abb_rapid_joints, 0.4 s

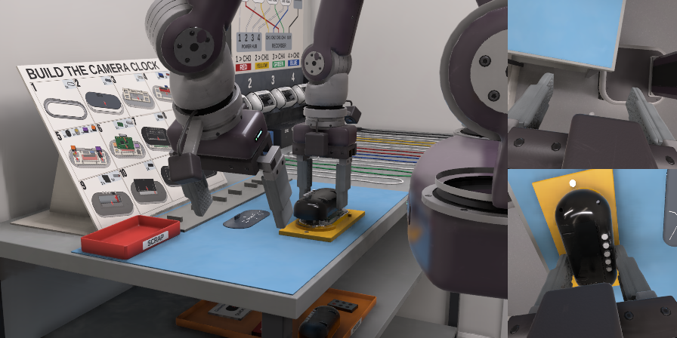R joints 19 14 33 117 0 15 -102, 333 -280 826, 0 0 -100, 99 -11 0, 55. L joints 0 -8 54 103 46 44 -133, 336 77 900, -5 -50 -87, -99 11 -1, 94. Torso joints 643. Base. Camera 71 734 1089, 35 -92 -20, -93 -35 0
T_ROB_R: MoveAbsJ [18.6,14.4,33.2,116.9,-0.2,15.4,-102.0], vmax, fine, tool0;
T_ROB_R: g_MoveTo 54.9;
T_ROB_L: MoveAbsJ [-0.2,-7.7,53.8,103.0,45.7,43.9,-133.4], vmax, fine, tool0;
T_ROB_L: g_MoveTo 93.9;
Set_torso [642.9];
Set_base [0.0,0.0,0.0];

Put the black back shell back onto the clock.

T_ROB_R: MoveAbsJ [19.1,14.2,33.3,117.1,0.3,15.1,-102.9], vmax, fine, tool0;
T_ROB_R: g_MoveTo 47.1;
